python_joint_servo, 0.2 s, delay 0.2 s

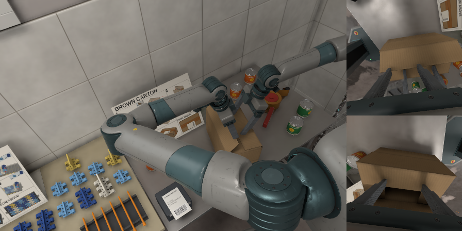R joints 80 25 -104 106 76 -53 -2, 538 25 195, 3 38 -92, -100 8 0, 110. L joints 75 42 -90 122 80 -70 -15, 486 91 250, -2 -32 -95, 100 -7 0, 80. Torso joints 871. Base. Camera -62 427 1077, 64 -12 -76, -30 -95 -10
right.servo_j([1.397, 0.436, -1.819, 1.855, 1.329, -0.921, -0.027])
right.gripper.move(0.110)
left.servo_j([1.306, 0.726, -1.563, 2.125, 1.389, -1.216, -0.258])
left.gripper.move(0.080)
torso.move(0.871)
base.move(0.000, 0.000, 0.000)

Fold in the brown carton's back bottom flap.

right.servo_j([1.396, 0.437, -1.820, 1.856, 1.328, -0.923, -0.027])
left.servo_j([1.237, 0.633, -1.626, 2.086, 1.264, -1.186, -0.189])
